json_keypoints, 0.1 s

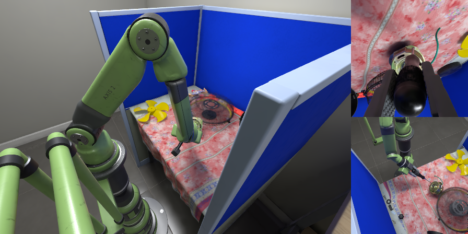R 348 -53 141, 43 50 -76, -64 76 13, 31. Camera 47 -410 646, 42 63 -65, 83 -56 0
{"arm": {"points": [297.3, -112.0, 231.4, 364.8, -71.9, 137.1, 331.9, -33.1, 144.0]}}

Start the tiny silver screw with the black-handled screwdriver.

{"arm": {"points": [298.5, -112.5, 231.0, 353.1, -59.3, 137.7, 341.8, -42.2, 143.2]}}
